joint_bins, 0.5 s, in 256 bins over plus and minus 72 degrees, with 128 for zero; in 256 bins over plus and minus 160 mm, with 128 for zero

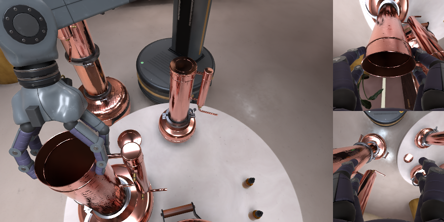R joints 89 29 -78 113 94 -101 -6, 535 24 572, 0 0 -100, 0 100 0, 151, tips 22 -87 176, 22 87 176, -22 87 176, -22 -87 176. L joints 84 17 -62 21 44 -77 -41, 916 473 523, 29 32 -90, -72 69 1, 111, tips 23 65 176, 22 -65 176, -22 -63 176, -22 64 176. Torso joints 469. Camera 890 714 921, -42 -38 -82, -68 74 1

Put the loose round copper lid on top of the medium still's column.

128 128 128 128 128 128 128 255 128 128 128 128 128 128 128 128 128 128 128 128 129 127 127 126 129 129 127 209 127 132 128 128 123 128 128 120 128 128 134 128 128
